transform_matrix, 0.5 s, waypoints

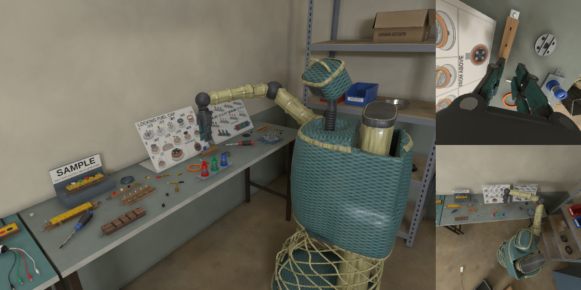R 757 -75 120, 0 0 -100, -98 21 0, 24. Base. Camera -155 1228 735, 49 -78 -39, -85 -52 -6
matrix: -0.212 -0.977 -0.003 0.757 -0.977 0.212 0.000 -0.075 0.001 0.003 -1.000 0.120; gripper: 0.024
base: 0.000 0.000 0.000

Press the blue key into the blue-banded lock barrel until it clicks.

matrix: -0.212 -0.977 0.000 0.772 -0.977 0.212 -0.004 -0.098 0.004 -0.001 -1.000 0.087
